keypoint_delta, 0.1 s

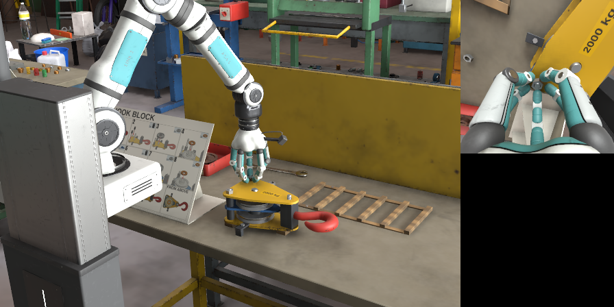R 30 718 1708, 0 100 0, -94 0 -33, 26, tips 0 -20 147, 20 -6 147, 13 18 147, -12 17 147, -20 -7 147. Base. Camera 833, -1 35 94, 100 4 0

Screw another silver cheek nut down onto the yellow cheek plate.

R499501500496499489506499512t500504500i495501500m497496500r503496500l505502500 B500500500
